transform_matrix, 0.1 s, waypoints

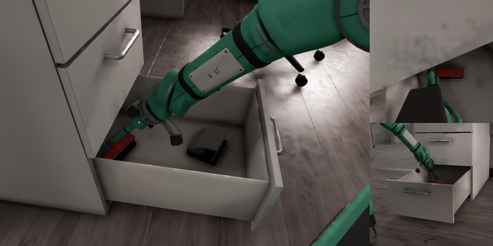R 787 276 139, 49 49 -72, 55 -81 -18, 40. Camera 287 397 676, 57 -47 -67, -61 -79 5
matrix: 0.675 0.552 0.489 0.787 0.311 -0.814 0.490 0.276 0.668 -0.179 -0.722 0.139; gripper: 0.040

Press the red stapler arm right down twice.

matrix: 0.675 0.552 0.489 0.788 0.310 -0.815 0.490 0.276 0.669 -0.179 -0.721 0.119
